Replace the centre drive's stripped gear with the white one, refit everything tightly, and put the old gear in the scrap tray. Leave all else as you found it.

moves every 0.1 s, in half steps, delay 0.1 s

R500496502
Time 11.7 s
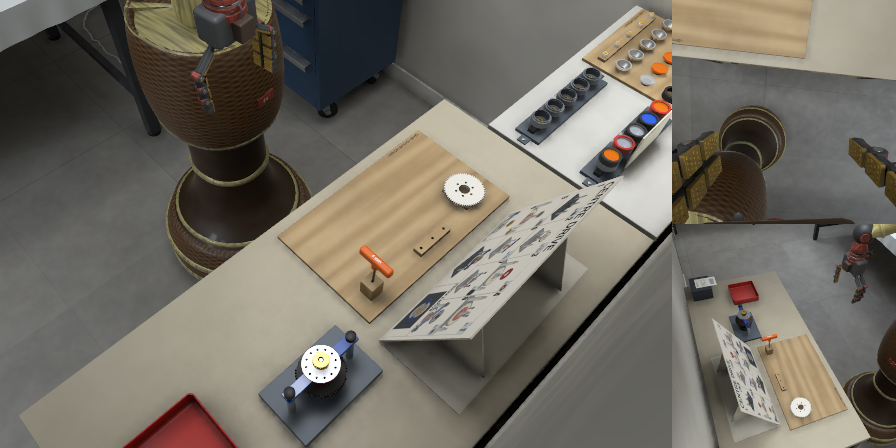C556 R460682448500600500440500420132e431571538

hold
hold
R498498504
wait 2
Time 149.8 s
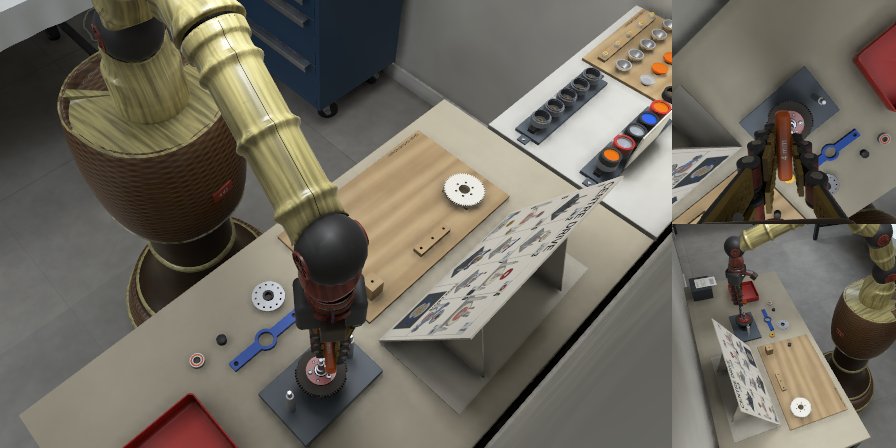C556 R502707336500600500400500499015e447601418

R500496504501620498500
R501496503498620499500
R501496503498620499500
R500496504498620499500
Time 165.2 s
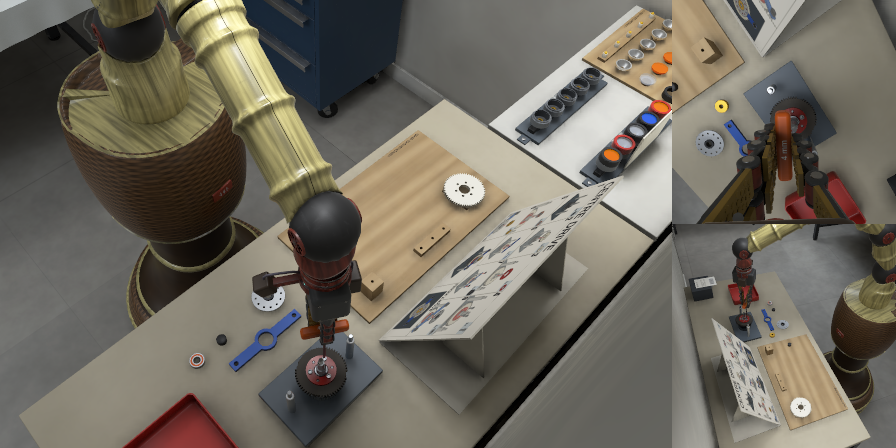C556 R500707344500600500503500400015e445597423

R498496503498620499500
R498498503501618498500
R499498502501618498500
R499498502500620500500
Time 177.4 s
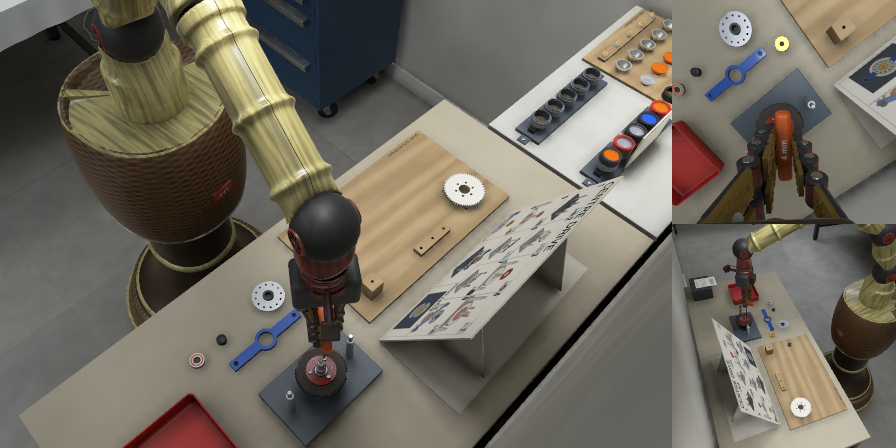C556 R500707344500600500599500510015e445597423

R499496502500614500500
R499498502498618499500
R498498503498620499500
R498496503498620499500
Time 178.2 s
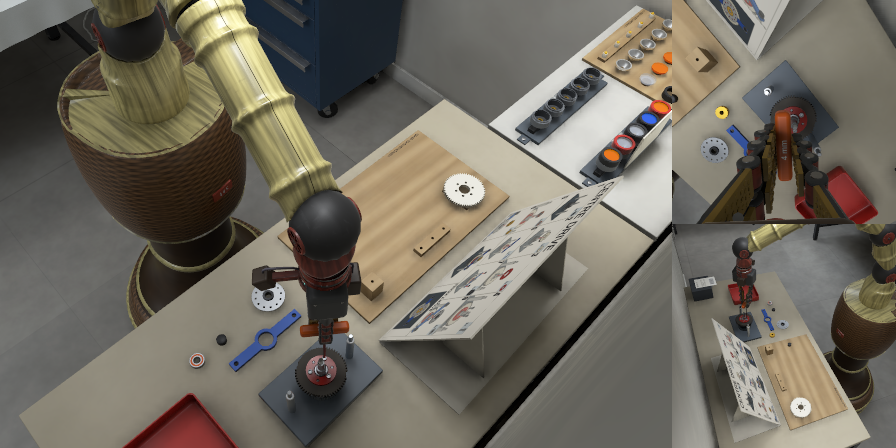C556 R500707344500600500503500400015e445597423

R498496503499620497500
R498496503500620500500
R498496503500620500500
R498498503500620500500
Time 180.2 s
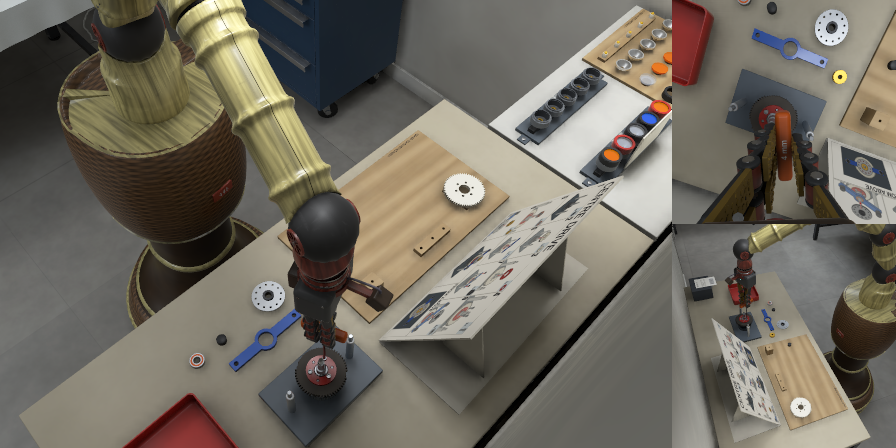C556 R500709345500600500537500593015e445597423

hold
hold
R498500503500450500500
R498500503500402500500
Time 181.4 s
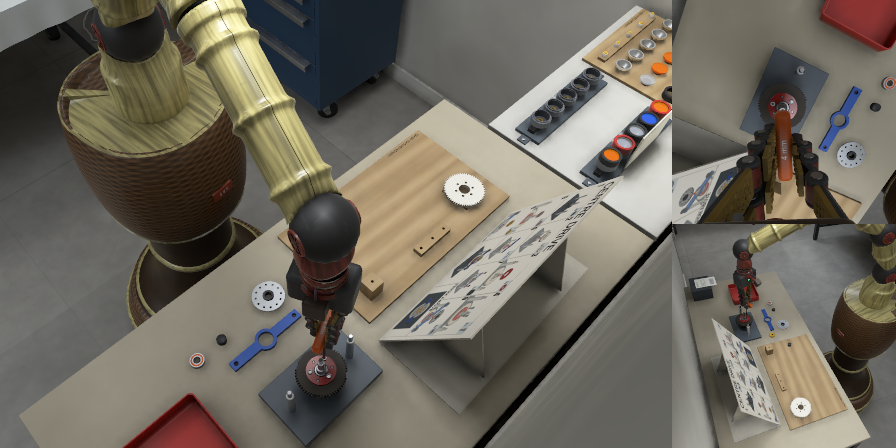C556 R500708344500600500402500519015e445597423

R499500502502372501500
R499500502502372501500
R499500502500372500500
R499500502500374500500
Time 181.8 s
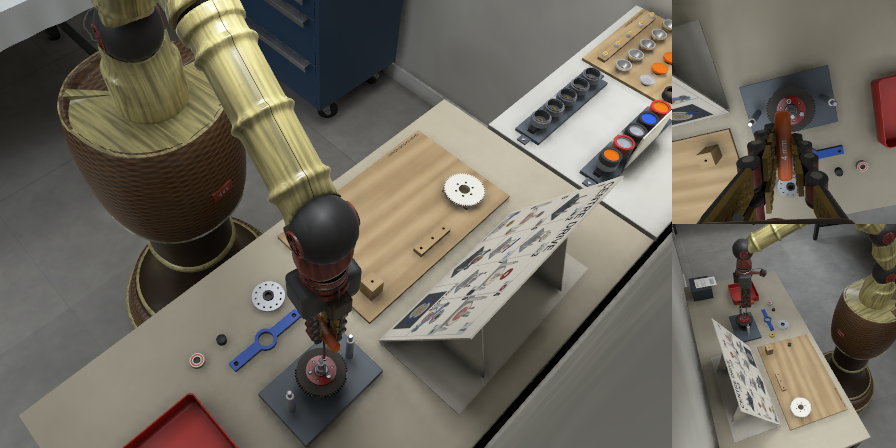C556 R500708344500600500431500428015e445597423

R501500503500374500500
R501500503499372502500
R501500503499372502500
R500500504500372500500
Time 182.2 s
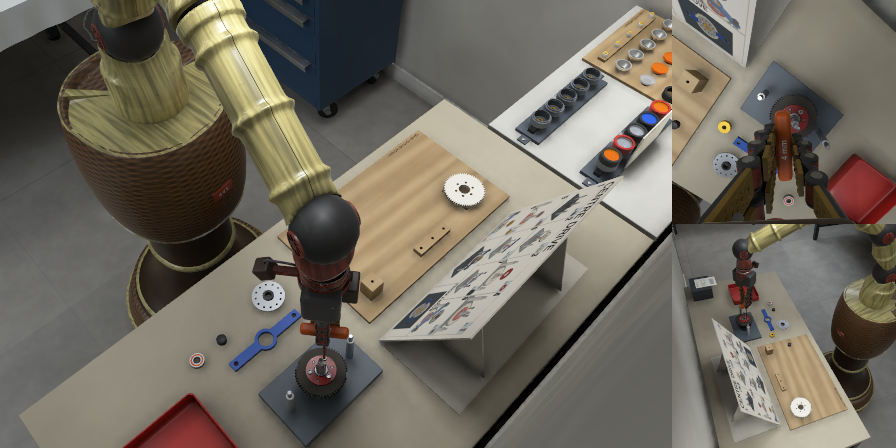C556 R500708344500600500501500400015e445597423

R500500504500374500500
R500500504500374500500
R500500504500372500500
R500500504502372501500
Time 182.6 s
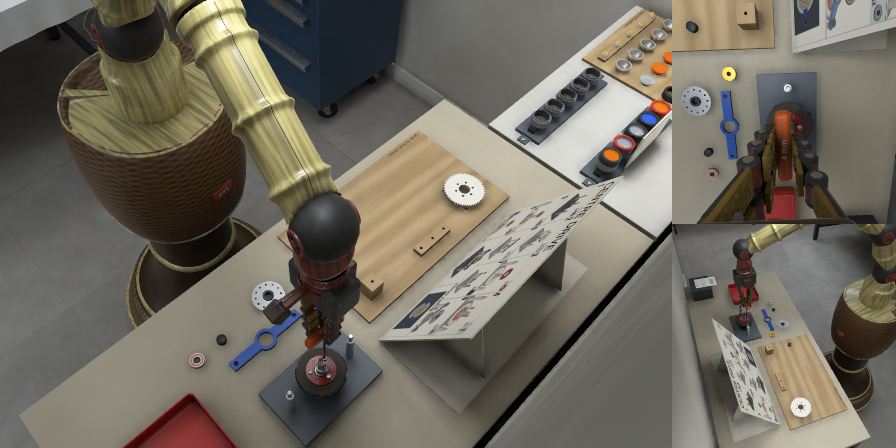C556 R500708344500600500585500447015e445597423

R500500504502372501500
R500500504500380500500
R498500503500422500500
R498500503500468500500
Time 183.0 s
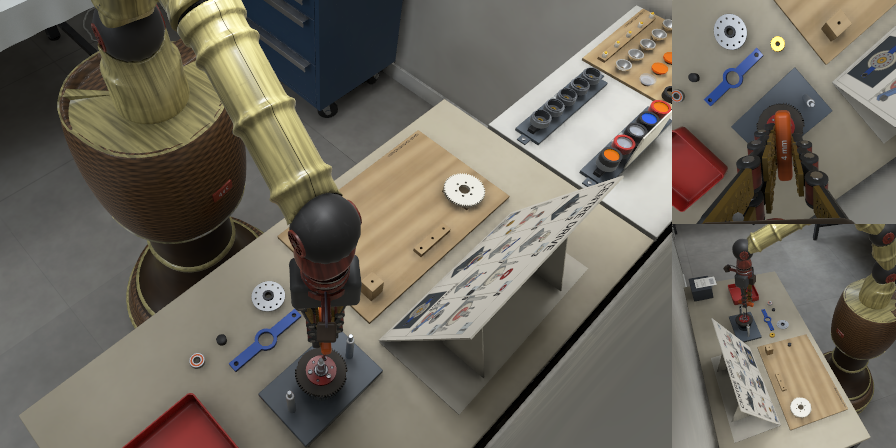C556 R500708344500600500599500517015e445597423

hold
hold
R498492503500508500500
R498484503500524500500
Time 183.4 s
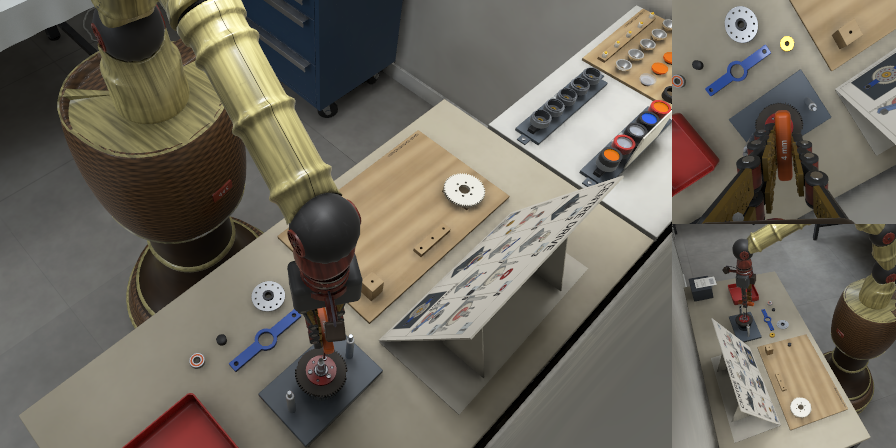C556 R500708344500600500598500522015e445597423

R499482502500562500500
R499488502500596500500
R499496502500616500500
R499498502500618500500
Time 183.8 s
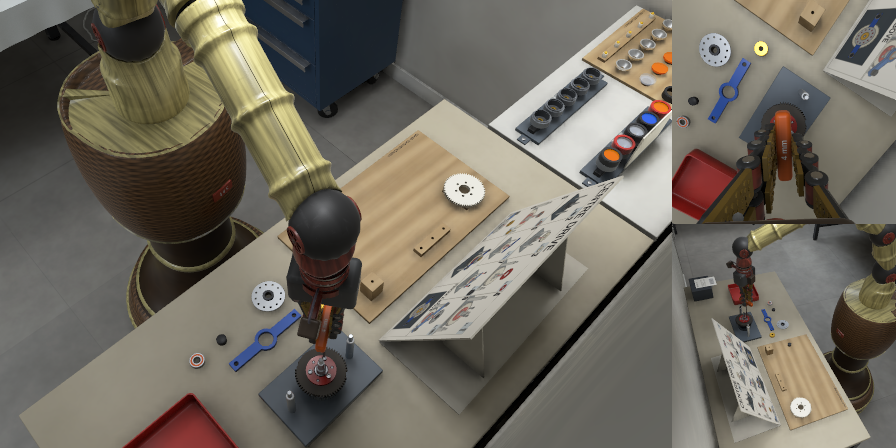C556 R500706344500600500596500473015e445596424

R499498502498620499500
R498496503498620499500
R498496503500620500500
R498496503500618500500
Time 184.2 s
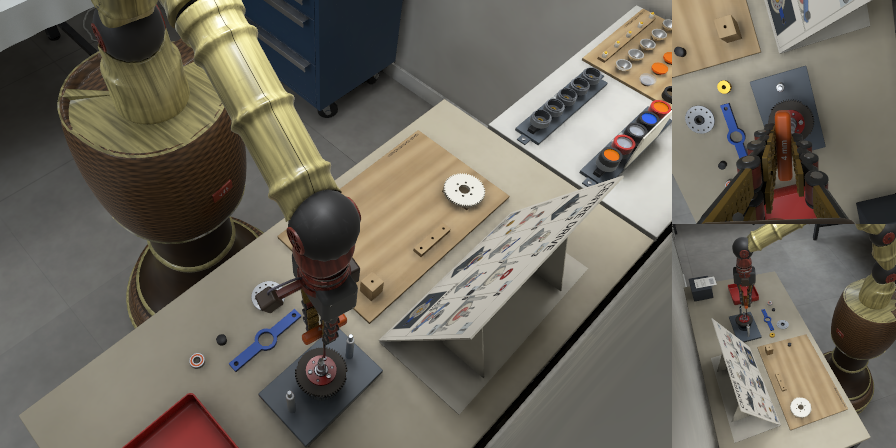C556 R500707344500600500543500410015e445596424

R499498502500618500500
R498498503498620499500
R498496503498620499500
R498496503498620499500
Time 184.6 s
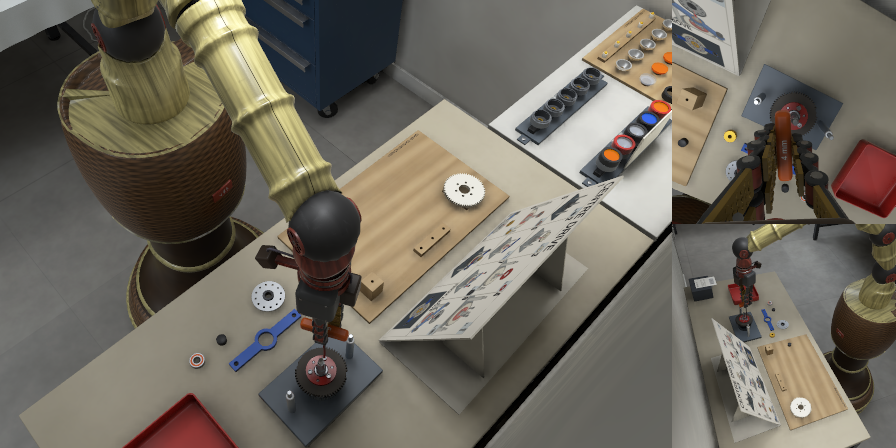C556 R500707344500600500461500408015e445597424

R498496503501620498500
R498498503501620498500
R499498502500620500500
R500496504500620500500
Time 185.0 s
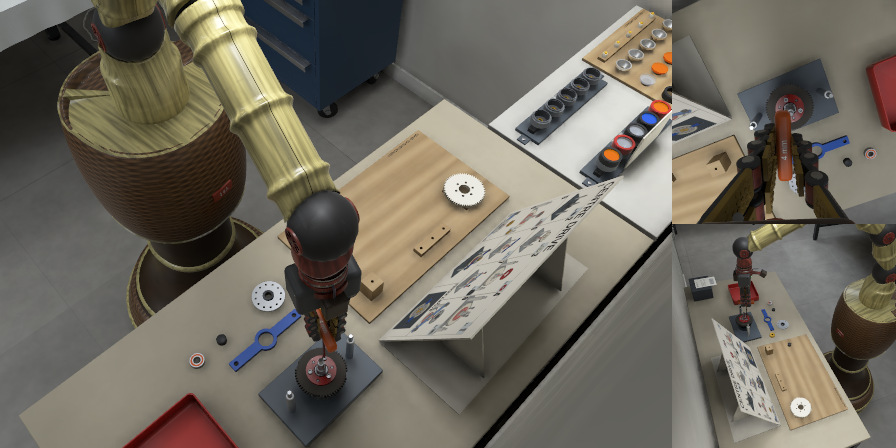C556 R500707344500600500405500468015e445596424

R500496504498618499500
R500496504498618499500
R500496504498620499500
R501496503500620500500
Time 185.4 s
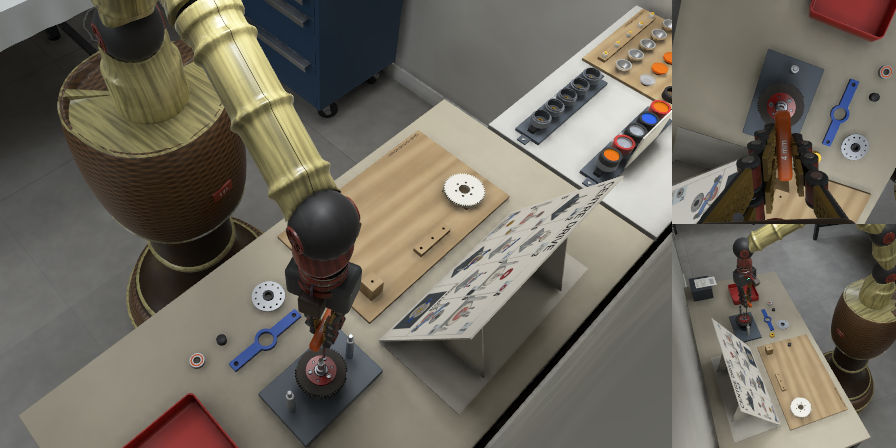C556 R500707345500600500419500558015e445596424

R499496502500620500500
R499498502498620499500
R499496502498620499500
R500496504498614499500
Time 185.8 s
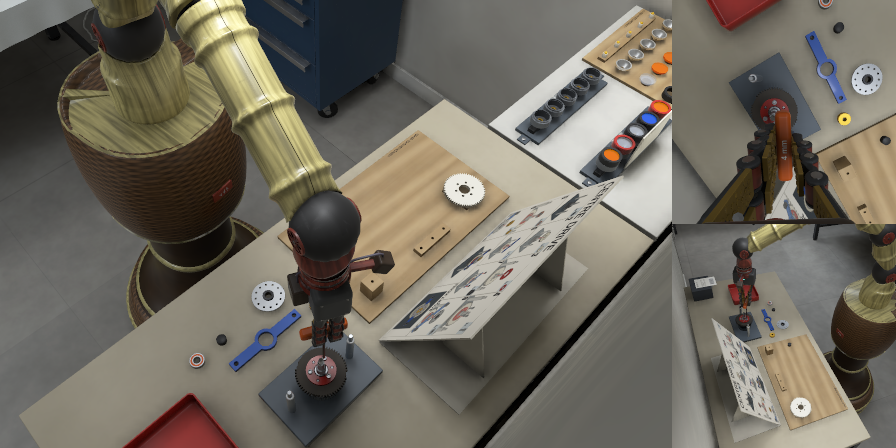C556 R500707344500600500480500598015e445597424

R501496503498590499500
R501500503500560500500
R499502502500530500500
R498506503
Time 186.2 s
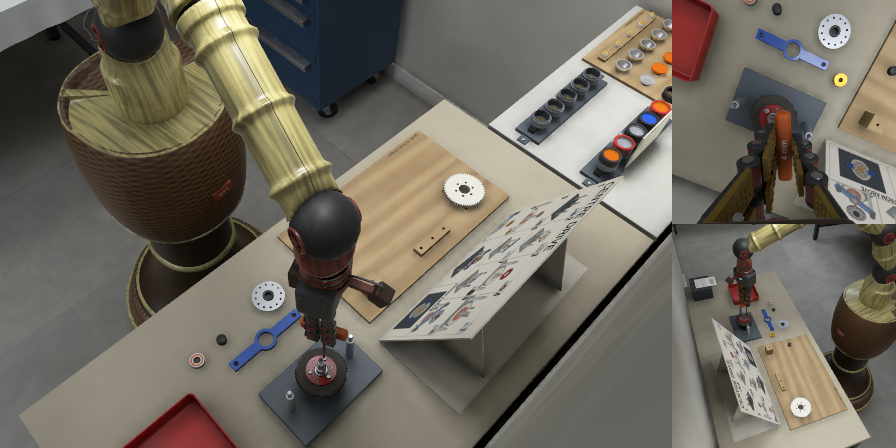C556 R500708344500600500536500593015e445597423

R498504503
R498500503500500500500
hold
hold
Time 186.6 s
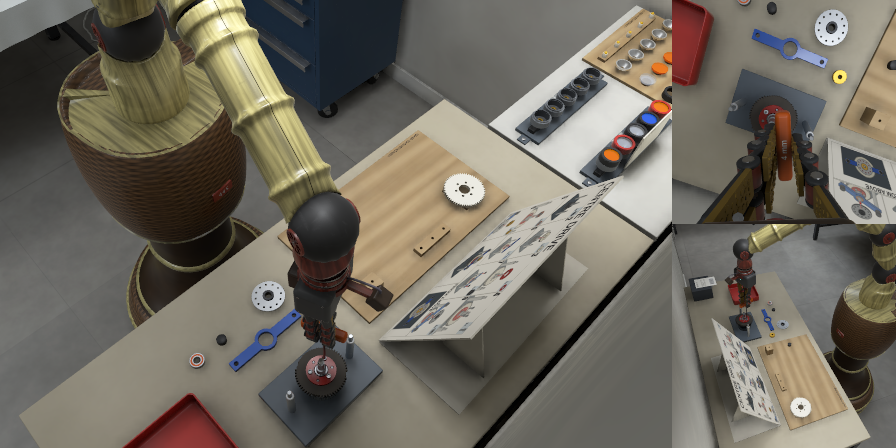C556 R500708345500600500537500593015e445597423

R498500503500452500500
R498500503500402500500
R498498503501376503500
R498498503501374503500
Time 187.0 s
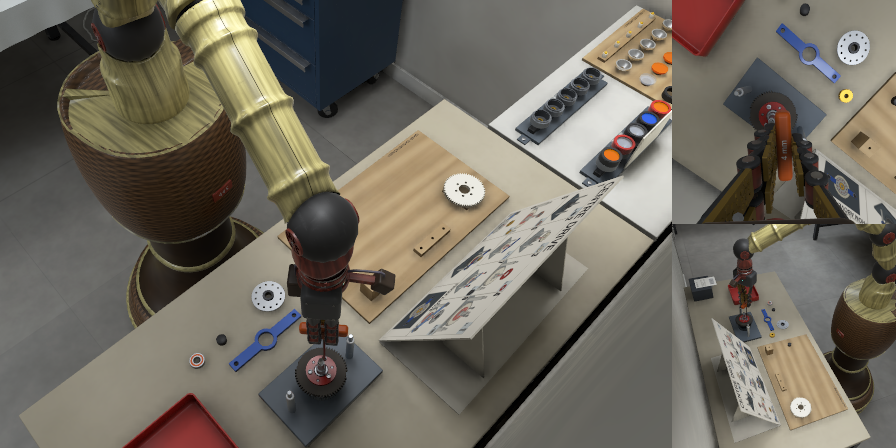C556 R500708345500600500495500600015e445597423

R498498503502372501500
R496498502500374500500
R497498501500374500500
R499498502502374501500
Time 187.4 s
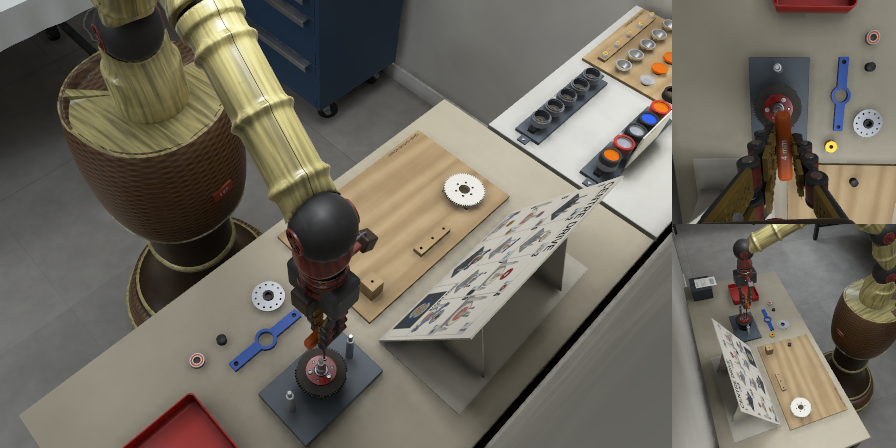C556 R500708345500600500419501559015e445597424

R499498502501374503500
R499498502499374502500
R499498502500374500500
R499498502500376500500
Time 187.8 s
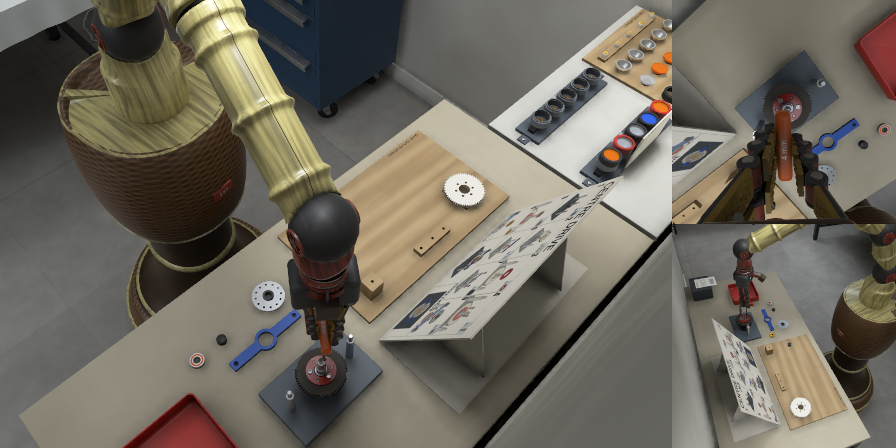C556 R500708344500600500407500464015e445597423

R499498502502376501500
R499498502500374500500
R501498503499374502500
R501498503499374502500
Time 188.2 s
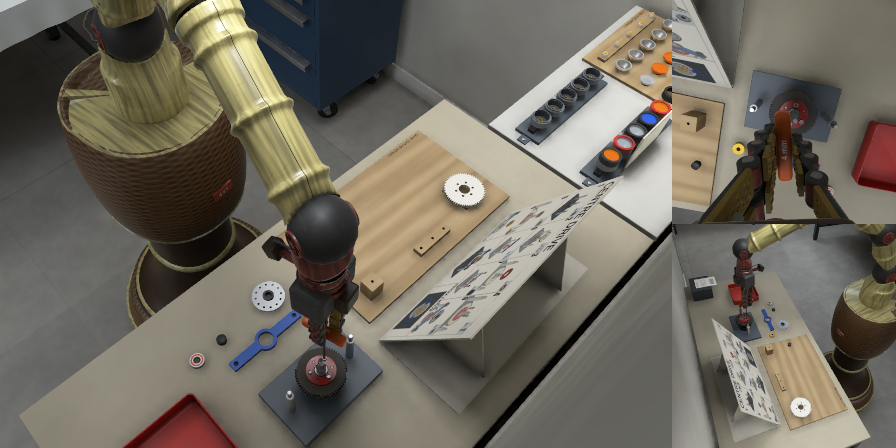C556 R500708344500600500459500409015e445597423

R501498503499374502500
R499498502502374501500
R499498502502374501500
R500498504500376500500
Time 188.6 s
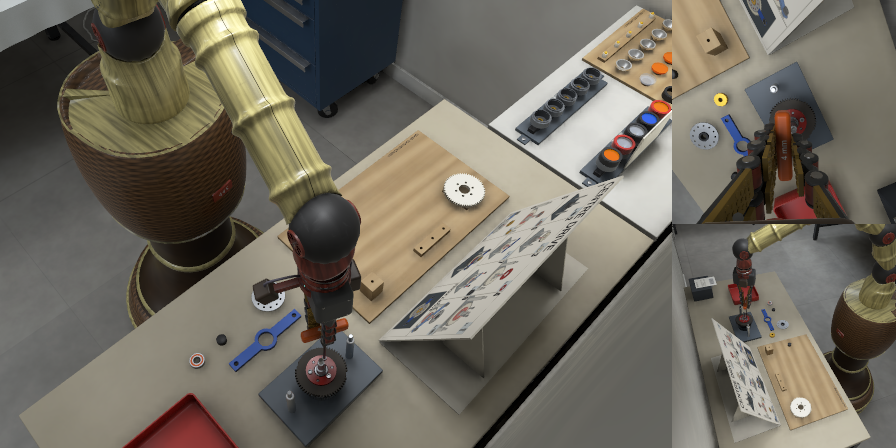C556 R500708344500600500545500411015e445597423

R500498504500376500500
R500498504500374500500
R500498504499374502500
R500498504500382500500
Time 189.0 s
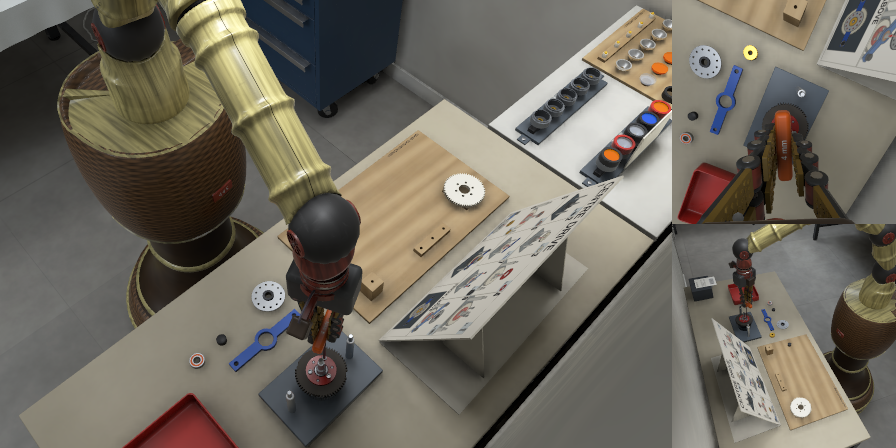C556 R500708344500600500598500478015e445597423

R498498503500424500500
R498498503500470500500
hold
R499498502500500500500
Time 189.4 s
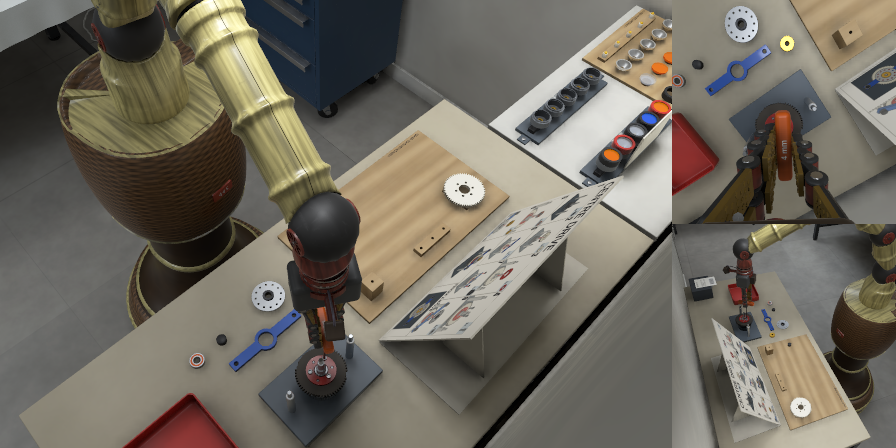C556 R500708344500600499597500523015e445597423

hold
hold
R498490503500510500500
R498484503500526500500
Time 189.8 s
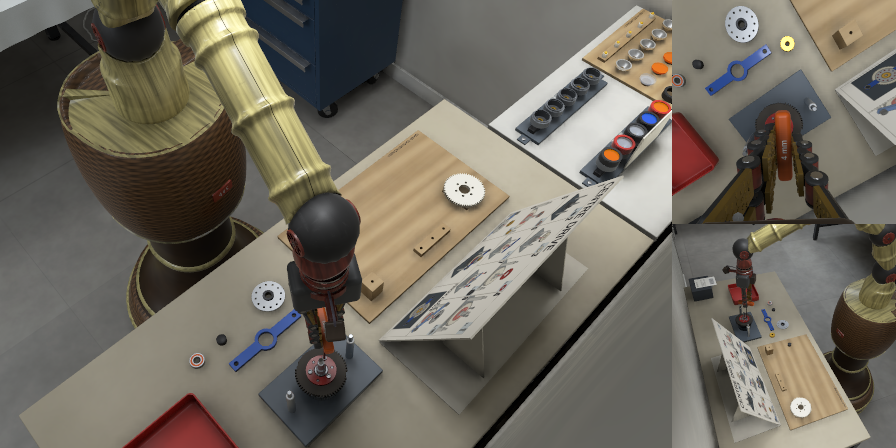C556 R500708344500600500597500523015e445597423

R499482502500562500500
R499488502500596500500
R499496502500616500500
R499498502500620500500
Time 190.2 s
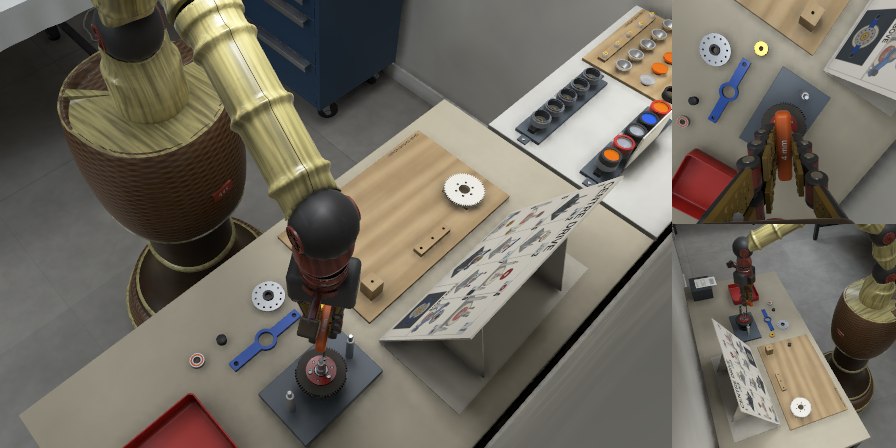C556 R500706344500600500596500473015e445596424

R499498502500620500500
R499496502498618499500
R498496503498618499500
R498496503500620500500
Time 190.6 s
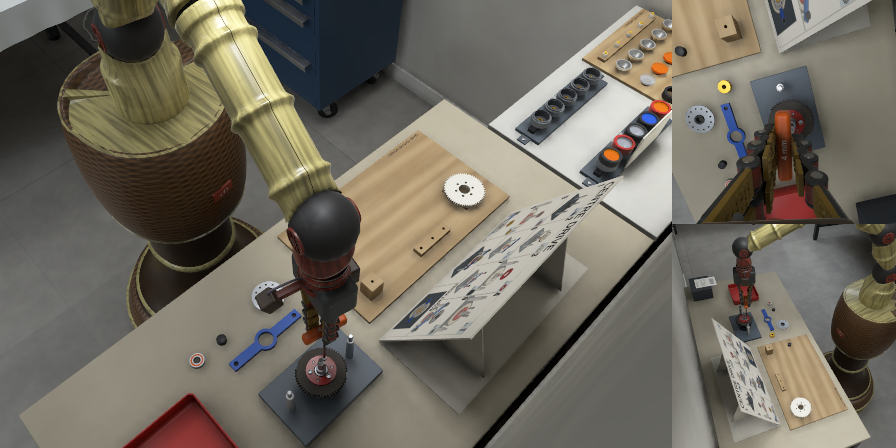C556 R500707344500600500534500406015e445596424

R498496503500620500500
R499498502500620500500
R498496503498620499500
R498496503498620499500
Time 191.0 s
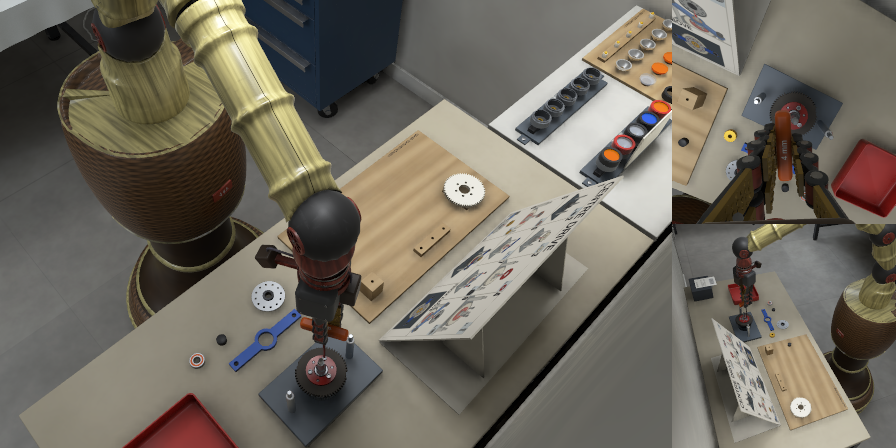C556 R500707344500600500452500412015e445596424

R498496503499620497500
R500498504501620498500
R498498503501618498500
R499496502500618500500
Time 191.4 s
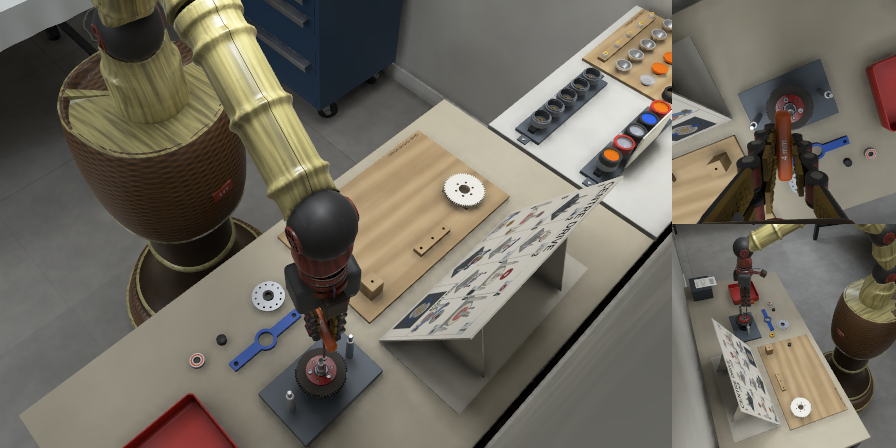C556 R500707344500600500405500468015e445596424

R498496503500620500500
R500496504500620500500
R500496504498620499500
R501496503498620499500
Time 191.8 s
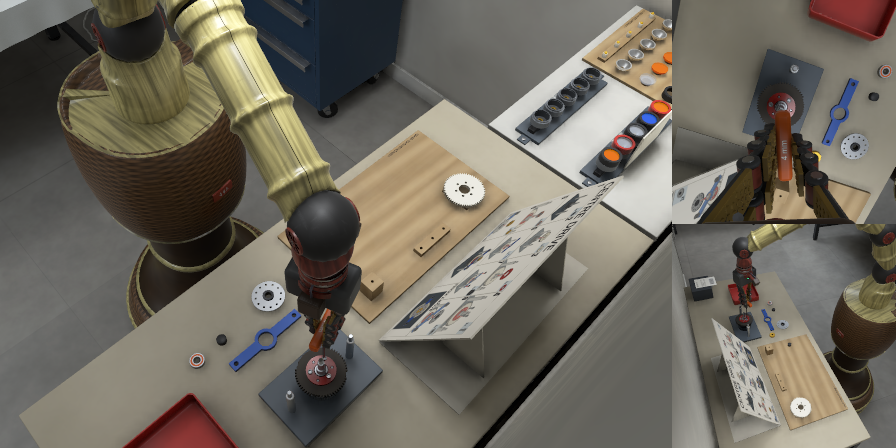C556 R500707344500600500413500549015e445596424

R500496504498620499500
R501498503500620500500
R501498503500620500500
R501498503498614499500
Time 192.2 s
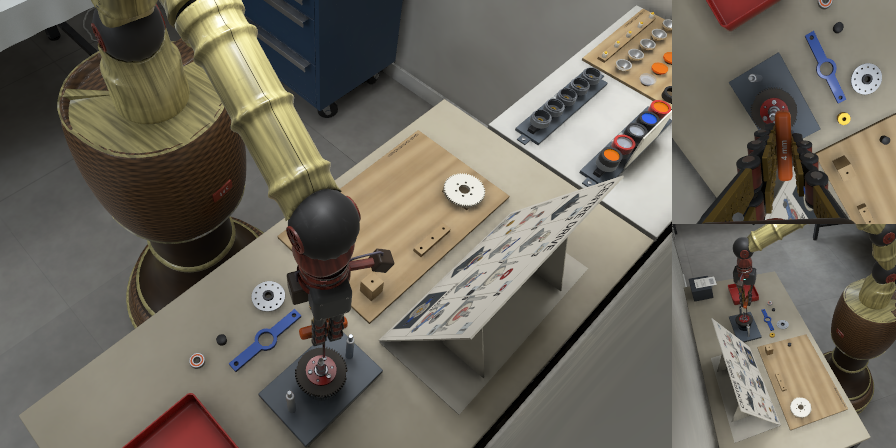C556 R500707345500600500480500598015e445596424

R499496502498590499500
R498496503498560499500
R498502503500530500500
R501506503
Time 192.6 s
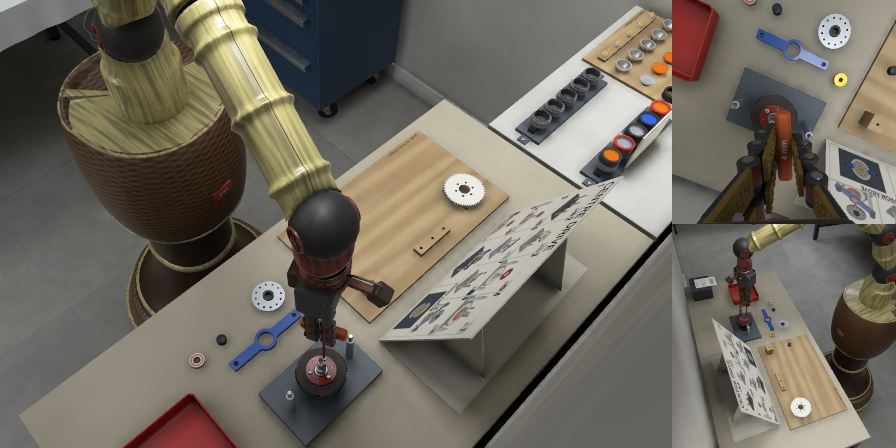C556 R500707345500600500535500593015e445596424

R501504503
R498500503500500500500
hold
hold
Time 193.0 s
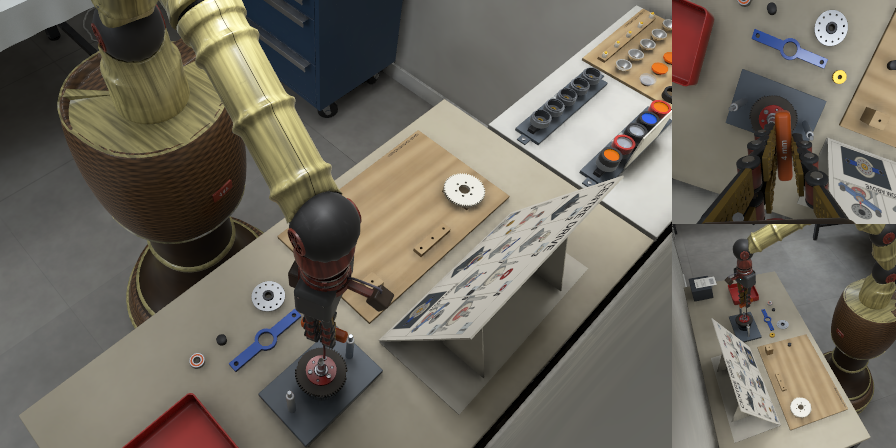C556 R500708345500600500537500593015e445597424

R499500502500454500500
R499500502502408501500
R499500502501386503500
R498500503500384500500
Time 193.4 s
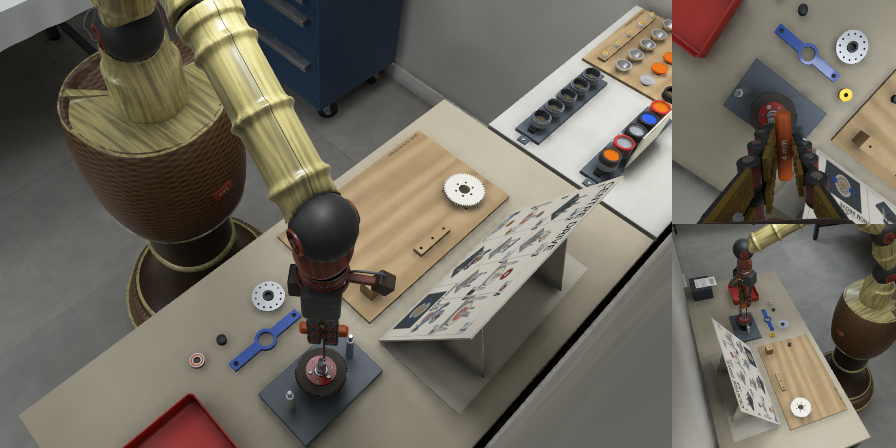C556 R500708344500600500488500599015e445597423

R498500503500382500500
R496500502500382500500
R499500502500382500500
R499500502500382500500
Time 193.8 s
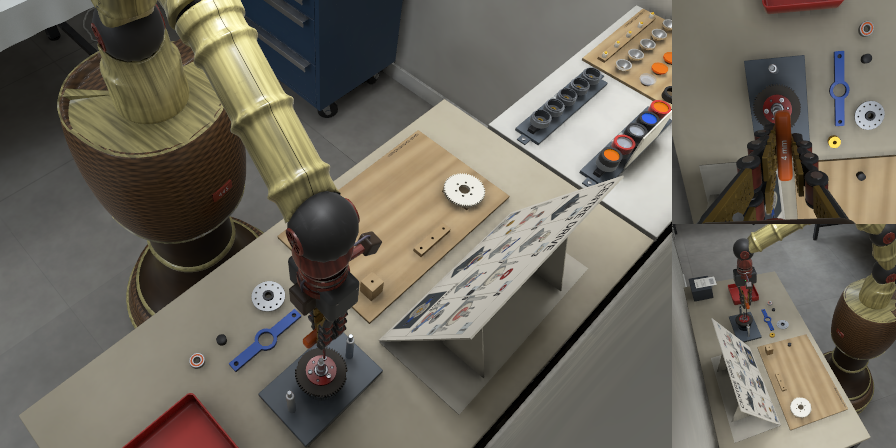C556 R500708345500600500426500567015e445597423

R499500502499382502500
R499500502499382502500
R499500502500384500500
R499500502500390500500
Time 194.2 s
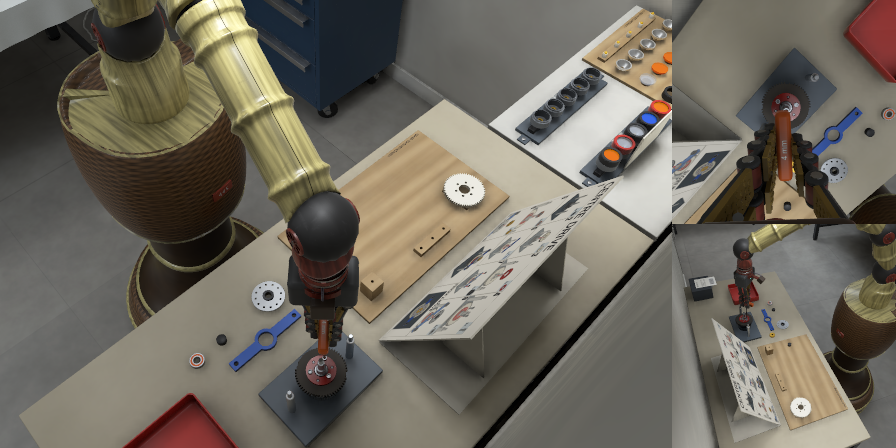C556 R500708344500600500402500481015e445597423

R499500502500428500500
R499500502500470500500
hold
hold
